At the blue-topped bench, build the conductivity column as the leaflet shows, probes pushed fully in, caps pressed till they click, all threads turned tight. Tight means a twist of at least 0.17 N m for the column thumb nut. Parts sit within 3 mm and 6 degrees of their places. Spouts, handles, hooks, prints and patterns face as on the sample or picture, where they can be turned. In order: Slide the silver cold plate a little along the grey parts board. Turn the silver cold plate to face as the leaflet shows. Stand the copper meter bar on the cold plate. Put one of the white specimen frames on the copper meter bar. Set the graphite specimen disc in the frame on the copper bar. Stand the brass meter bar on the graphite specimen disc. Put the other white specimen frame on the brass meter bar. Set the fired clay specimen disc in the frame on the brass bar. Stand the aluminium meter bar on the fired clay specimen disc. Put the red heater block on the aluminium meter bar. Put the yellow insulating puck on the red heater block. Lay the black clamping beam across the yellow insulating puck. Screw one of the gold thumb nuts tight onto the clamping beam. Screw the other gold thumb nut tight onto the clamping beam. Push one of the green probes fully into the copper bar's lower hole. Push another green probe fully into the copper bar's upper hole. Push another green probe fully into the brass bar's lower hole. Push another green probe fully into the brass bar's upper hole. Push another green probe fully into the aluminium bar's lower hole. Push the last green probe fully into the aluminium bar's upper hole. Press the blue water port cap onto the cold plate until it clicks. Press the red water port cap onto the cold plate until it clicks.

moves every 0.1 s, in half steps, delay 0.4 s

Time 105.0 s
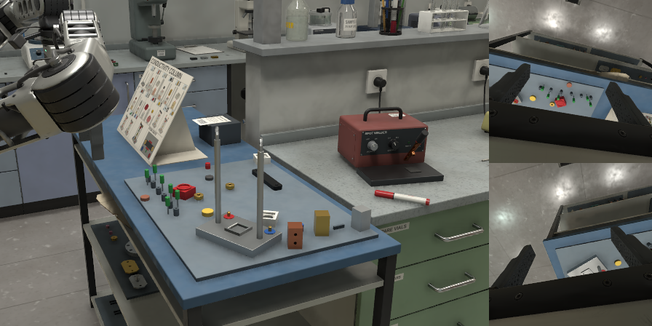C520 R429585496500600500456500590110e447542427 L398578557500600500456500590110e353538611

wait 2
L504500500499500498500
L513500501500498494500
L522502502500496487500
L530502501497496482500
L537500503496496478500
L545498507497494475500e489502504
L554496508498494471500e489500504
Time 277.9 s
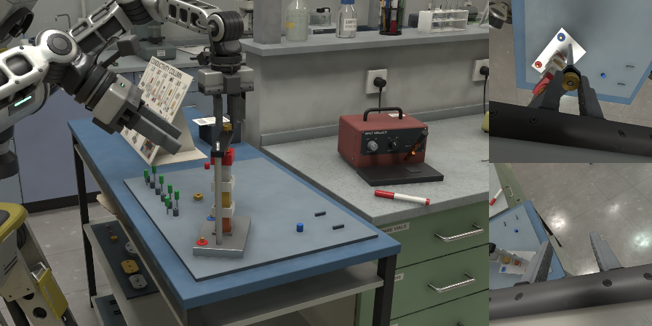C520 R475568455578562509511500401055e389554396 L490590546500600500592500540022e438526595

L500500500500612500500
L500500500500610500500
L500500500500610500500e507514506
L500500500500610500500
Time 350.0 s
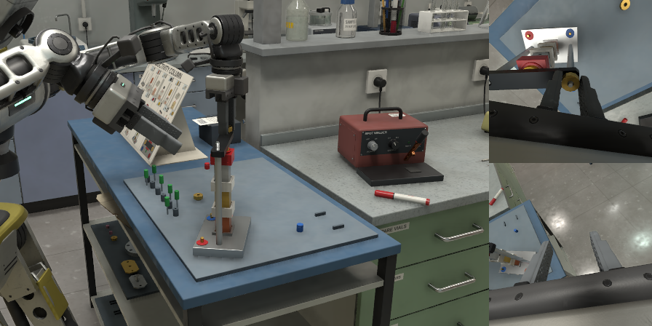C520 R475568455578562509511500401055e389554396 L490591546499600500547500588023e447552601

L500500500500502500510
L500500500500502500509
hold
hold
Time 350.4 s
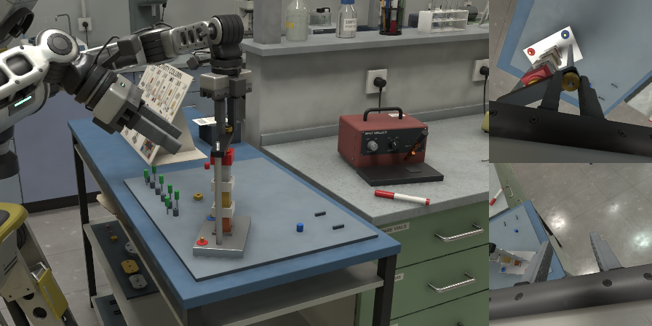C520 R475568455578562509511500401055e389554396 L490591546499600500570500572023e447553601

L500500500500498500500
L500498500500484500500
L500496500500466500500
L500498500500438500500
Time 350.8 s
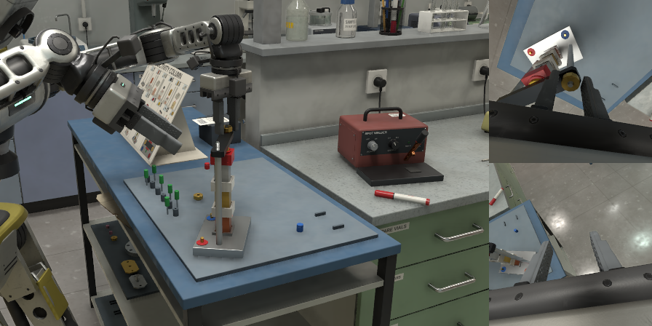C520 R475568455578562509511500401055e389554396 L490591546499600500570500571032e447553601

L500500500500414500500
L500500500500404500500e495488504
L500500500500410500500
L500500500500442500500
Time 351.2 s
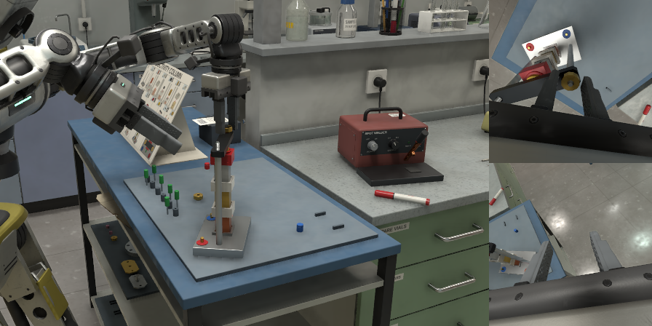C520 R475568455578562509511500401055e389554396 L490591546499600500557500582032e447553601

hold
hold
L500500500500500500467
hold
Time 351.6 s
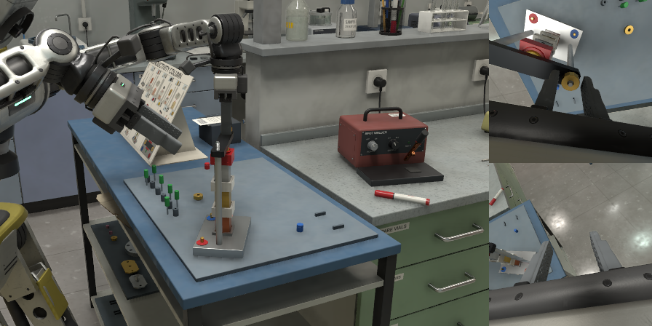C520 R475568455578562509511500401055e389554396 L490591546499600500495500600032e447551601

hold
hold
hold
hold
